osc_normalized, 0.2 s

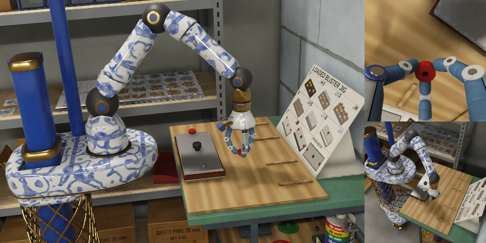R 505 -135 92, 0 0 -100, -2 100 0, 25, tips 0 -19 146, 18 10 147, -18 10 146. Base. Camera 195 -1430 766, 8 92 -39, 99 -12 -6

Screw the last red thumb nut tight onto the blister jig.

[-0.260, -0.001, 0.003, 0.001, 0.007, 0.397, 0.86, 0.000, 0.000, 0.000, 0.000, 0.000, 0.000, 0.000, 0.000, 0.000, 0.000, 0.000, 0.000]
